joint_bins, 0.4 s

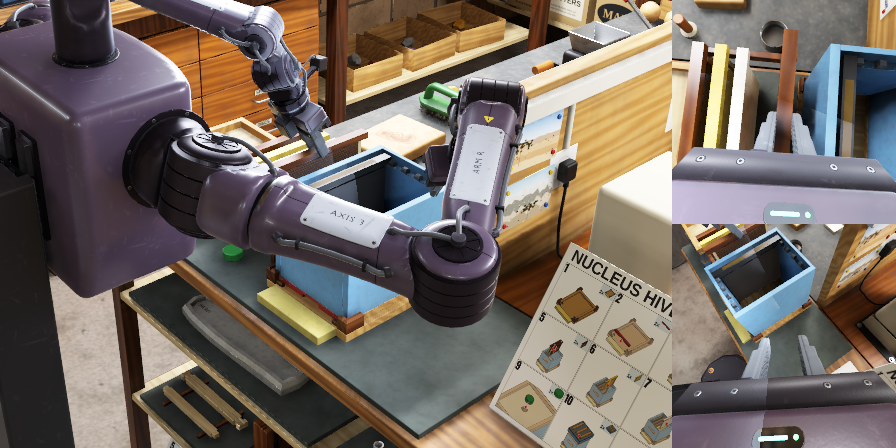R joints 72 68 -62 109 -65 11 -107, 532 -187 370, 32 56 -76, 87 -50 0, 35. L joints 103 44 -120 94 -50 -15 -41, 620 229 235, 47 1 -88, 2 -100 0, 18. Torso joints 934. Base. Camera -483 -1093 1148, 56 64 -53, 76 -65 2

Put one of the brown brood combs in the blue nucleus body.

128 127 128 127 128 128 128 81 165 132 143 136 89 153 136 1 128 128 128 128
